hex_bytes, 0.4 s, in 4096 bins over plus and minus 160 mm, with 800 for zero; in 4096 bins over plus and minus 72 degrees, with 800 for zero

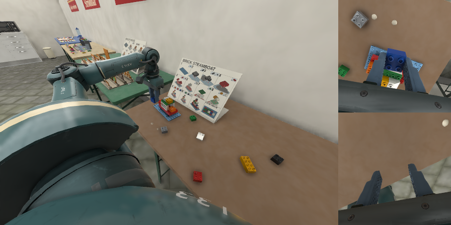R 461 373 -157, 0 100 0, 42 0 -91, 48. L -79 332 515, 0 100 -1, -69 1 72, 31. Base. Head 47 40. Camera 1257, 0 64 77, 100 0 0

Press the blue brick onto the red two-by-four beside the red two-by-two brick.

8008008008008008009096628E78147F6800455D02800800800800800
